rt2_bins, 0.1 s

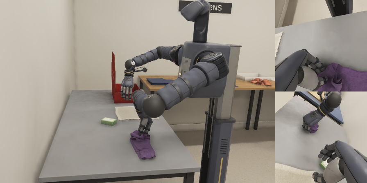R 366 -280 153, 0 0 -100, 26 97 0, 40, tips 15 19 124, 21 74 125, 4 75 126, -13 75 121, -28 76 110. L 326 -6 18, 28 22 -94, 73 58 35, 10, tips 15 -32 125, 21 -56 126, 4 -57 126, -13 -54 122, -28 -57 110. Base. Camera 581 1211 586, -17 -95 -25, -99 17 3

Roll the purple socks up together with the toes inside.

0 128 128 128 128 128 128 148 128 128 128 128 128 128 128 128 128 128 128 128 128 128 128 129 129 128 128 128 128 255 128 129 128 128 130 128 128 129 128 128 129 128 128 130 128 128 128 128
